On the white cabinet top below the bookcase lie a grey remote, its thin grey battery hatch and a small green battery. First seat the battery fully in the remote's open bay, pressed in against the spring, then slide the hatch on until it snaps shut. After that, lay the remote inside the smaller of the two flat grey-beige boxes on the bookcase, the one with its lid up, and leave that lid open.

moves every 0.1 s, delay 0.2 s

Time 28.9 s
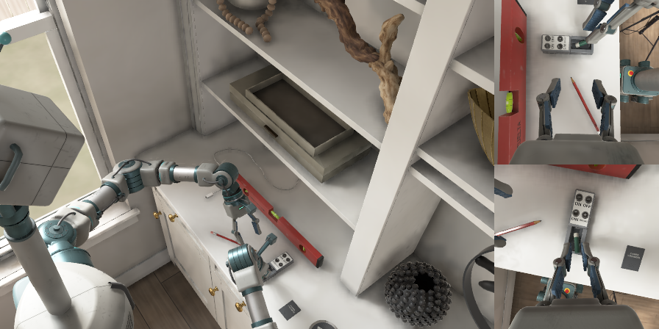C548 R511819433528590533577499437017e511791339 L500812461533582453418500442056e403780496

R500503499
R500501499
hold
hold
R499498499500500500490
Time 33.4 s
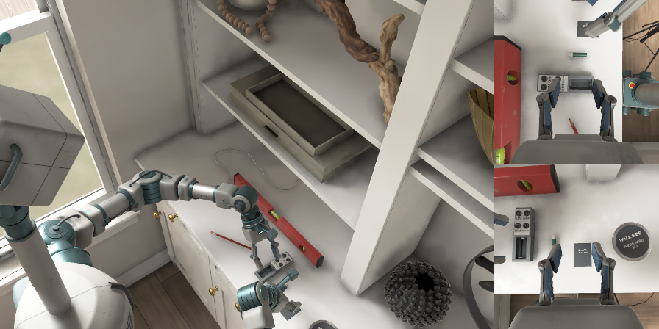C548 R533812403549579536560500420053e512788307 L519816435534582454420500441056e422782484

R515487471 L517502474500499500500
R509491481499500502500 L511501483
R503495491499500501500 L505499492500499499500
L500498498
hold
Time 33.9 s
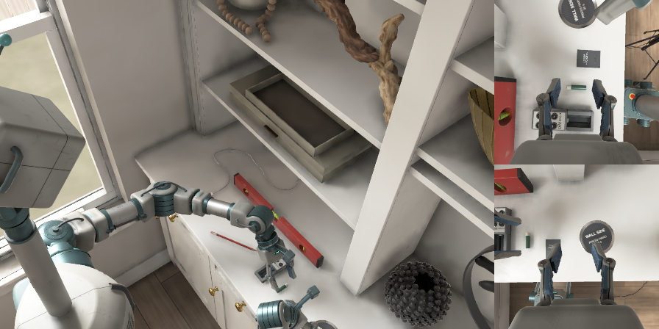C548 R540808391546582534559500420053e511782296 L527818424534582454420500440056e432782475

hold
hold
R499498500
hold
R499497501 L498498501
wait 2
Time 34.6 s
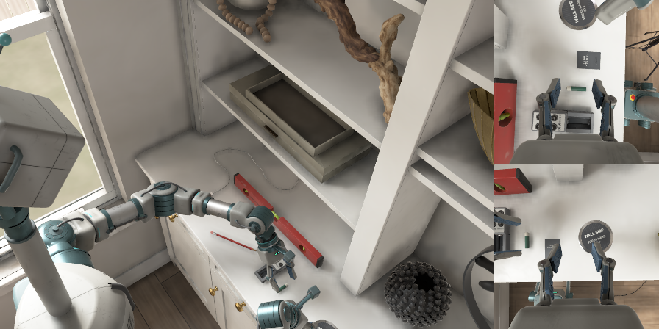C548 R540808392546582534559500419053e512782296 L526818424535582454420500440056e432782475

hold
L498503500
L498509500
L498514500
L498515500
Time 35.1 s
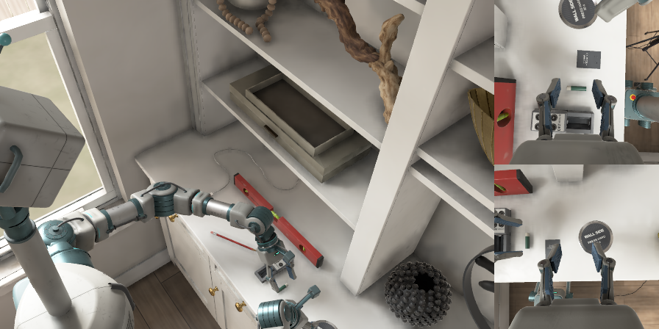C548 R540808392546582534559500419053e512782296 L526820424535582454420500440056e431783475

L498511500
L498505500
L498501500
hold
hold
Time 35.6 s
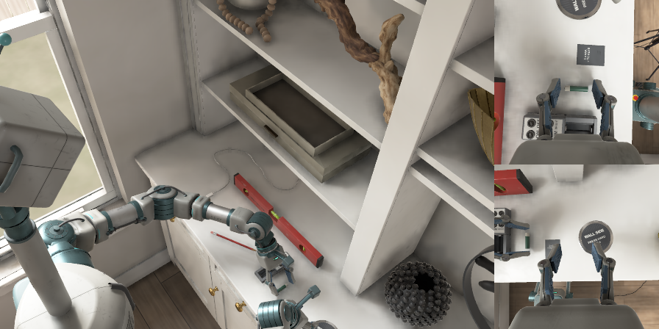C548 R540808392546582534559500419053e512782296 L526825424535582454420500440056e431786474

L499499500500500500480
hold
hold
hold
hold
hold
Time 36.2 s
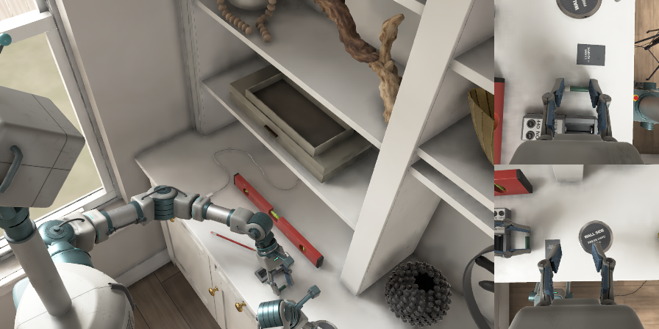C548 R540808392546582534559500419053e512782296 L526826424535582454420500440043e431786474

hold
L498498501500500500490
hold
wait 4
L499495500
L498491500
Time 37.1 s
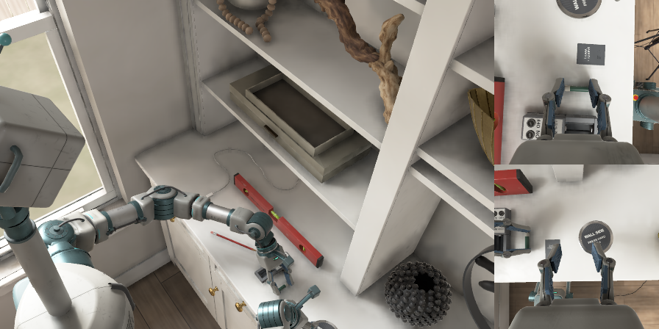C548 R540808392546582534559500419053e512782296 L526825425534582454420500440043e431786474

L495485504499501500500
L491481509499501501500
L483482518498501503500
L476486525496502505500
L475493525496502505500
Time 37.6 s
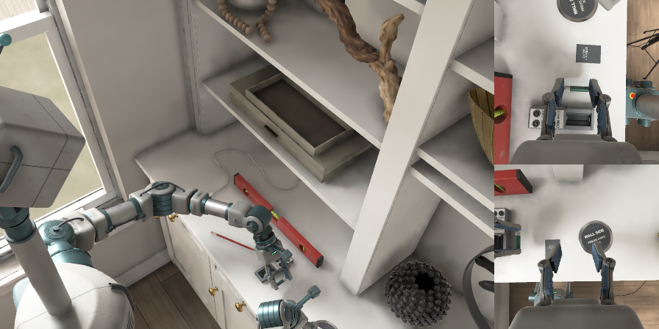C548 R540808392546582534559500420053e512782296 L522818429533582453420498440043e428783478

L479500521497502504500
L487503513498502503500
L494504505
L498503501
hold
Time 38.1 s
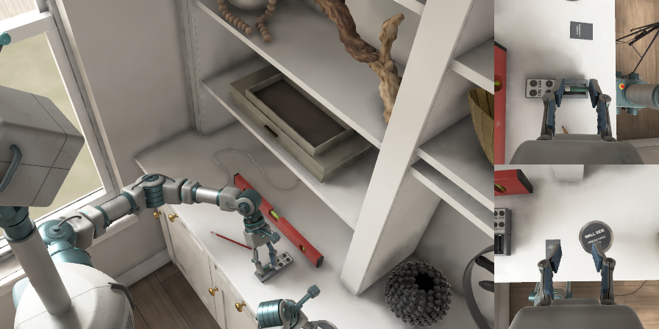C548 R540808392546582534559500419053e512782296 L514819438526581448418490443043e422784484

hold
L498498501
hold
L498501501500499500500
L499504501
L499505500
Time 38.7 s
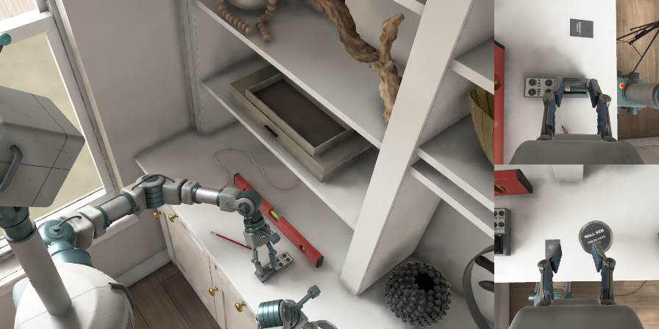C548 R540808392546582534559500419053e512782296 L514819438526581448418490443043e421784484

L499505500
L499503501
L500501501
L500500501501500499500
L499500501502500497500
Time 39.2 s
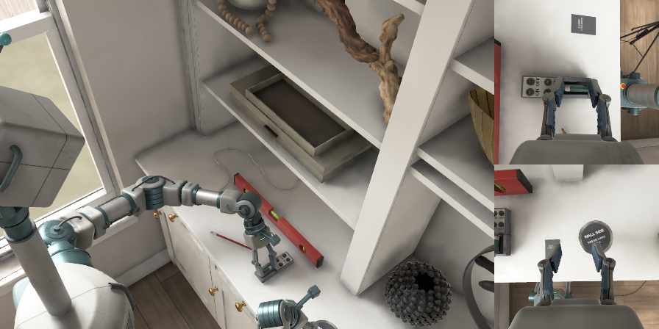C548 R540808392546582534559500419053e512782296 L514822438526581448419490442043e421785483

L498500501503500495500
L497501500504500494500
L497501499504500495500
L497501499503500496500
L498501499502500497500
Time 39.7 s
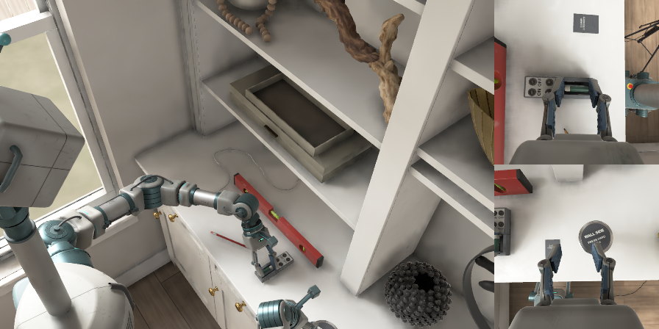C548 R540808392546582534559500420053e512782296 L514823438534582454419500442043e419786485

L498501500501500498500
hold
L499501500
hold
hold
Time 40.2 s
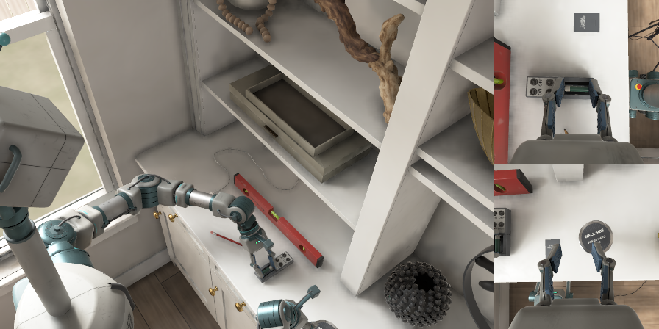C548 R540808392546582534559500419053e512782296 L514823438537582455419505442043e417786486

L499501500500500501510
L499501500500500501507
hold
hold
L498498500
L499495500499500501500
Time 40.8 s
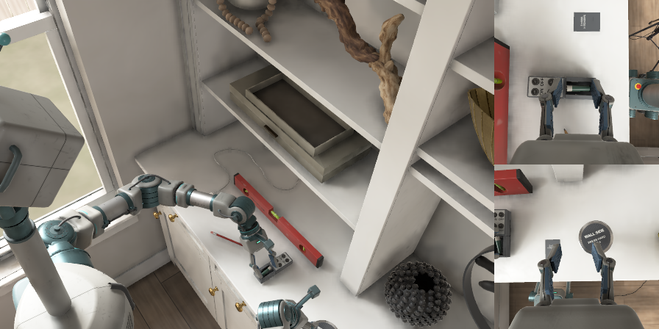C548 R540808392546582534559500419053e512782296 L514823438536582455419504442051e418786486

L499492500498500502500
L499490499498500502500
L499492499
hold
hold
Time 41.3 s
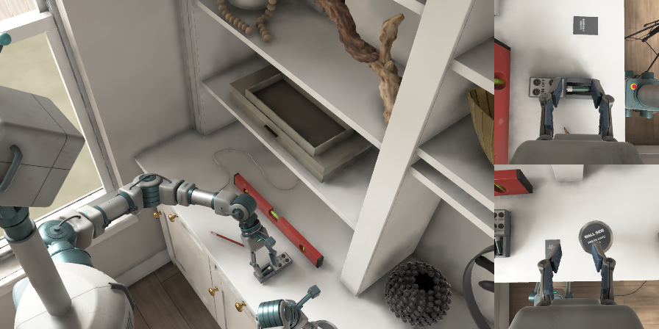C548 R540808392546582534559500419053e512782296 L514820438534582453419501442050e419785486

hold
L498499500501500499505
L497499499502500498511
L496500499503500496500
L495501498503501494505
L495501497504501494500
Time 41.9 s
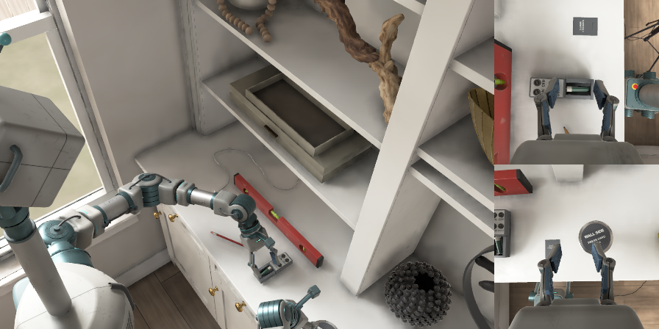C548 R540808392546582534559500419053e512782296 L513821437536582456419505442061e417785486

L495501498504500494500
L496502498502500496500
L497503499501500497500
L498503500
L498503500
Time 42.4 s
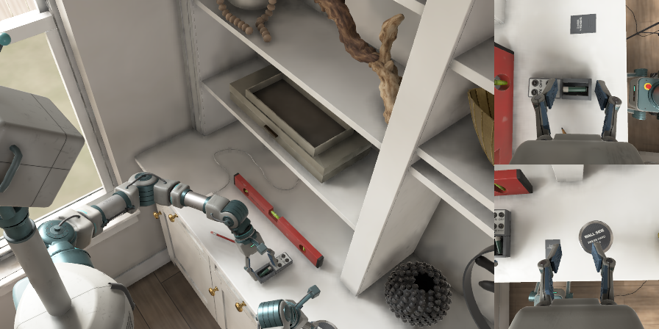C548 R540808392546582534559500419053e512782296 L512823436544581460419516443066e414787488

hold
hold
L499498501500500500476
hold
hold
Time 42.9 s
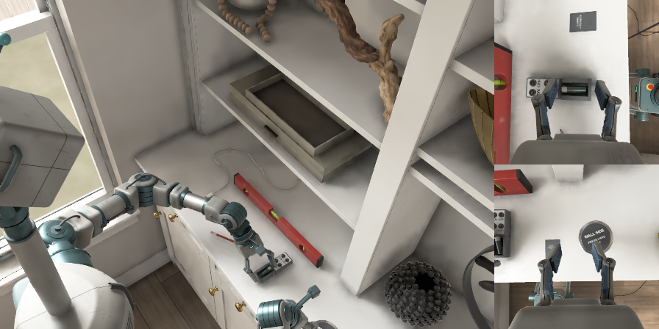C548 R540808392546582534559500419053e512782296 L512824436544581460419516443065e414787488

hold
hold
hold
hold
hold
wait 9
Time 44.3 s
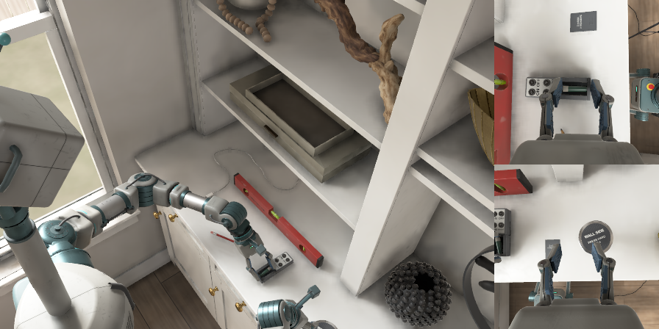C548 R540808392546582534559500419053e512782296 L512824436544581460419516443050e414787488

hold
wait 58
L499499500499500501500
L499499500499500503500
L499500500498500504500
L499500500497500504500
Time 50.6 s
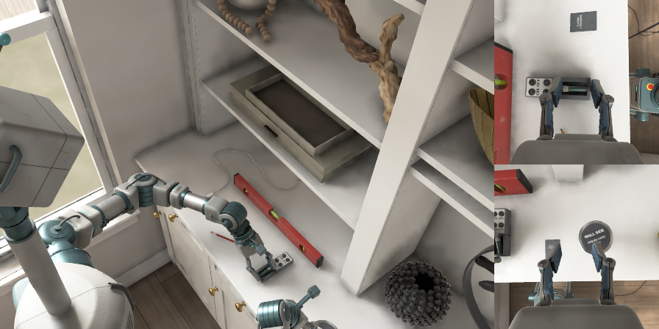C548 R540808392546582534559500419053e512782296 L512824436542581460419514443050e414787488

L499500500497500504500
L499500500498500503510
L499501500498500503507
hold
hold
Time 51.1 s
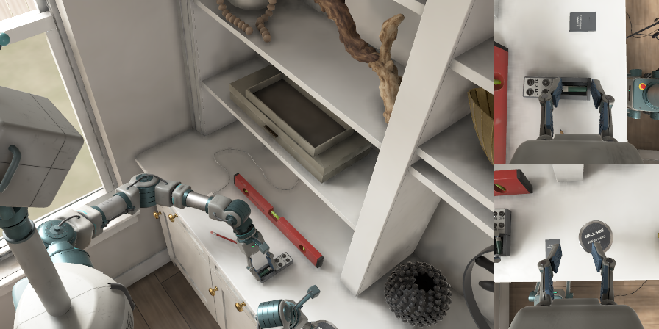C548 R540808392546582534559500419053e512782296 L512824436538582457419508443058e416787487

hold
L500497501499500502500
L501495501498500503500
L501492500497500503500
L501492500498500503460
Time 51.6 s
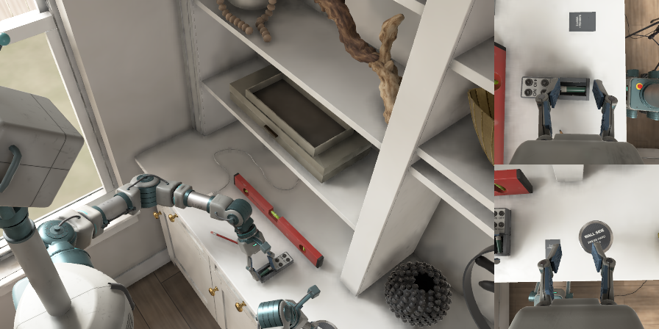C548 R540808392546582534559500419053e512782296 L512823437536582455418505442058e417786486

L501494501499500502460
L500497502500500501460
L500498502500500500460
L500498502500500500475
L499500502
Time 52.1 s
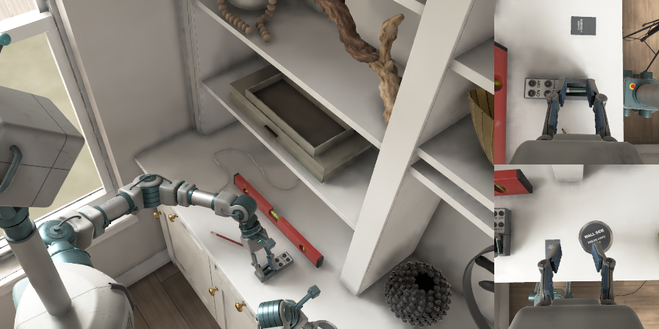C548 R540808392546582534559500419053e512782296 L514821437533582453418500442004e419785485

L499502501
L498505500
L498506500
L498506500
L499504500
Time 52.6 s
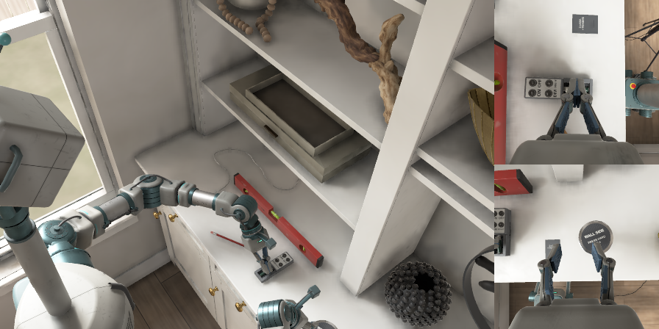C548 R540808392546582534559500419053e512782296 L514823437533582453418500442000e419786485

hold
hold
hold
R497501505 L498498501500500500500
R494504510 L497493502
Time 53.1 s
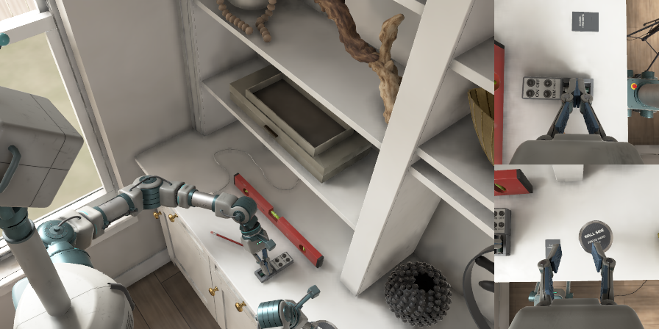C548 R540808392546582534559500419053e512782296 L514824437533582453418500443000e419786485

R490508516 L493485508
R487512521e504508522 L487480517
R485513524e503509525 L479479527
R485512524500501499500e502510525 L473481535
R488509518e500509520 L471482538
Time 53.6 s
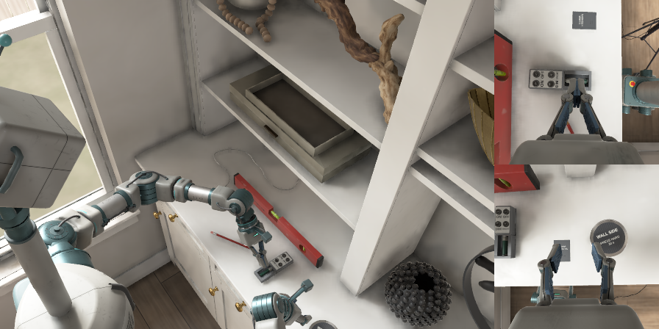C548 R535814401546582534559500419053e513786305 L508817445533582454418500442000e413783490

R492506511500500500500 L472484536
R496502505 L478488527
L486492517
L493496507
L498498501
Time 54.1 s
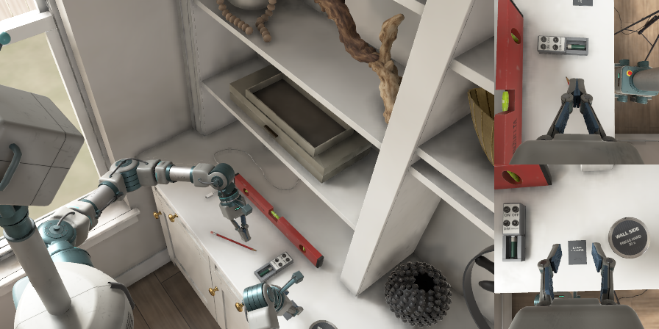C548 R531817407547582533559499419053e513789311 L496810461533582453418500442000e399780498

R499498499
hold
hold
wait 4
R499502499500500500497
R499507499
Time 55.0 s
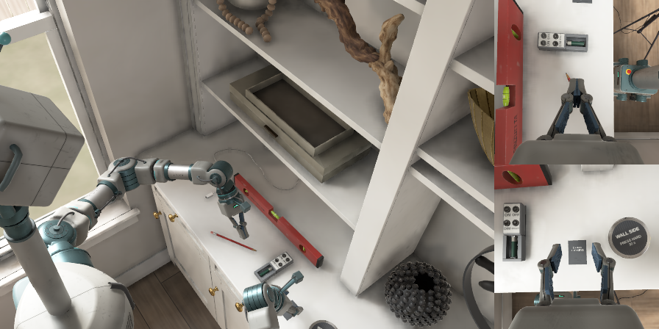C548 R531817407547582533559500419053e513789311 L495810462533582453418500443000e399780498

R499513499
R499516498
R499515498
R500511499
R500507499
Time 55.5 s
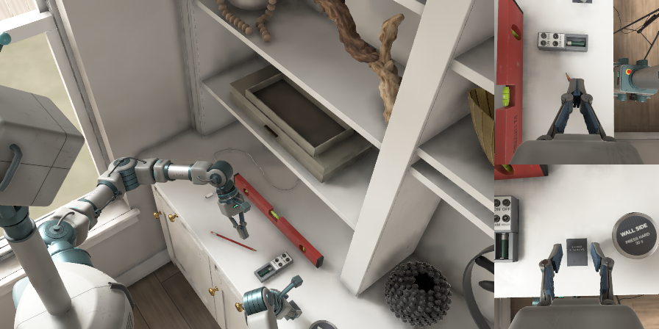C548 R531825407546582533559499419050e511792309 L495810462533582453418500443000e399780498

R499503499
hold
L500499499
R499500500500500500483
hold
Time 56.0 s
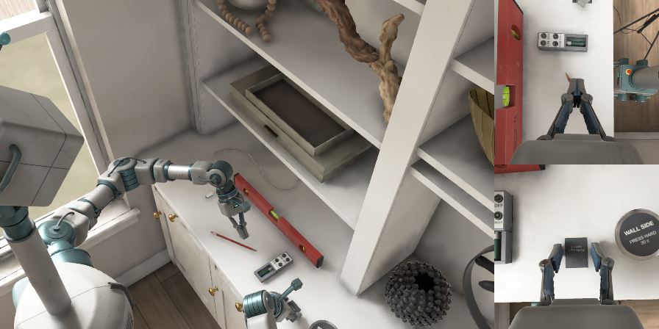C548 R531827407547582534559500419050e511793309 L495810461533582453418500443000e399780498

hold
hold
R500501499
hold
R500501499499500500490
hold
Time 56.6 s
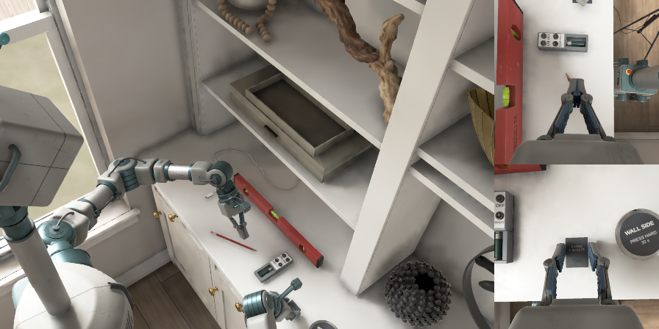C548 R531826407547582534559500419040e511793309 L495810461533582453418500443000e399780498

hold
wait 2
R500497499
R500493499
R497485503 L499498499
R493481509
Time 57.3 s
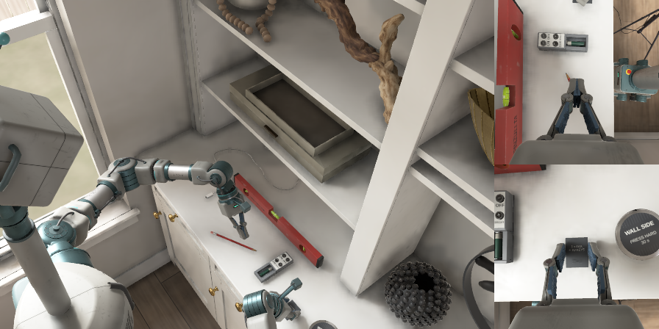C548 R531826407546582533559499419040e511793309 L496810461533582453418500443000e399780498

R486483520
R480487530500501500500
R476491536
R473495539
R473498539e496501545
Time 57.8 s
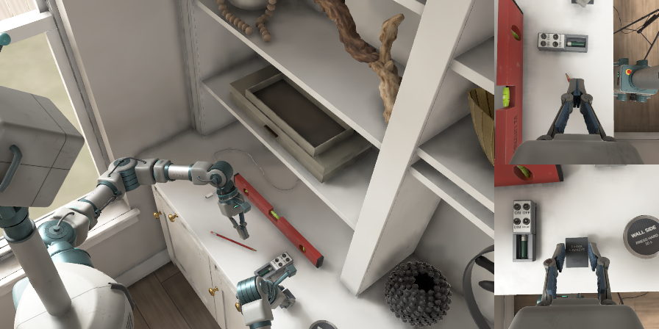C548 R523818419546582533558500418040e512792325 L496810461533582453418500442000e399780498

R475499535
R481499526501501500500
R488500516e497496519
R494500507e500494508
hold
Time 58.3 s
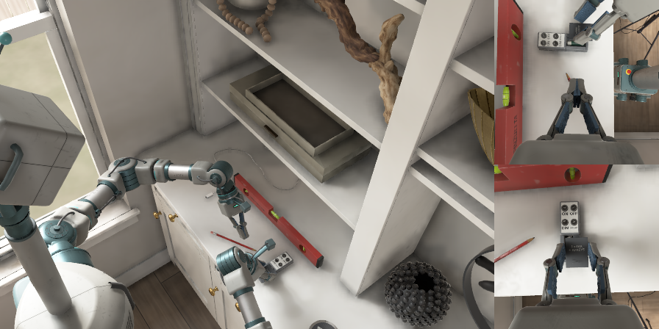C548 R511819436547582532557499418040e509792344 L495810462533582453418500443000e399780498

hold
hold
hold
hold
R500498498
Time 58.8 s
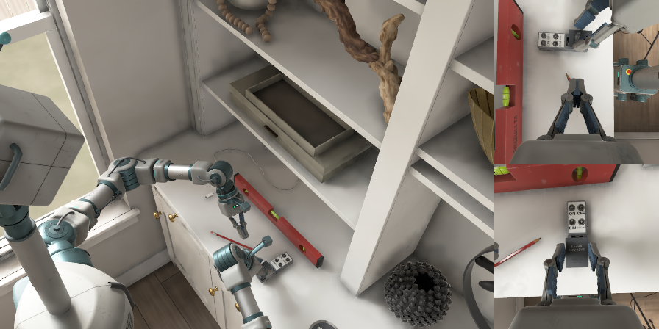C548 R511819437547582533557500418040e509791344 L495810462533582453418500443000e399780498

R500499497
hold
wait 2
R499501498
R499504498
R499506498
